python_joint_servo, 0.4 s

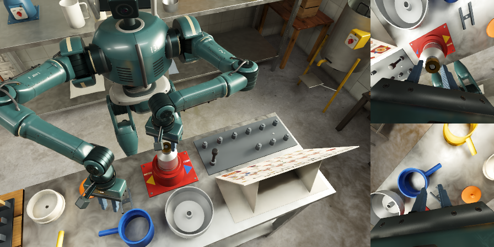R joints 116 37 -125 97 -87 68 87, 531 -226 165, 22 -14 -97, -52 -85 0, 28. L joints 97 16 -87 98 -82 94 44, 408 2 214, 0 1 -100, -63 -77 -1, 45. Torso joints 412. Base. Camera 844 -93 926, -57 21 -80, 35 94 1
right.servo_j([2.018, 0.646, -2.182, 1.686, -1.518, 1.193, 1.518])
right.gripper.move(0.028)
left.servo_j([1.698, 0.275, -1.523, 1.715, -1.438, 1.646, 0.760])
left.gripper.move(0.045)
torso.move(0.412)
base.move(0.000, 0.000, 0.000)

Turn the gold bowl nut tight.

right.servo_j([2.018, 0.645, -2.182, 1.685, -1.518, 1.193, 1.517])
left.servo_j([1.697, 0.275, -1.522, 1.711, -1.438, 1.645, 0.752])
left.gripper.move(0.000)
